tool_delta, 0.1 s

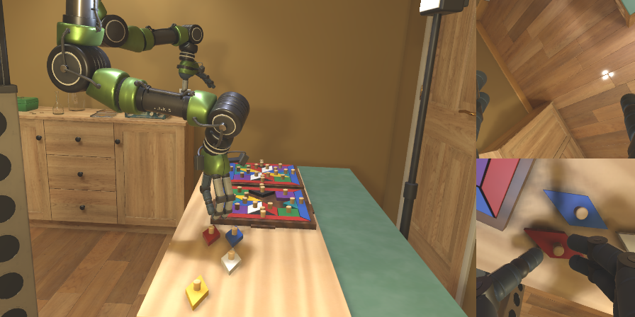R -39 354 871, 5 100 -8, 52 -9 -85, 24, tips 0 -21 146, 12 20 146, -12 20 146. L -153 171 1658, 33 88 34, -61 48 -63, 126, tips 0 75 145, 12 -74 147, -12 -74 147. Base. Camera 427, 1 25 97, 100 -4 0

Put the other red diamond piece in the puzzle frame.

R496504505499499502499t500500500i500500500m500500500 L500500500 B500500500
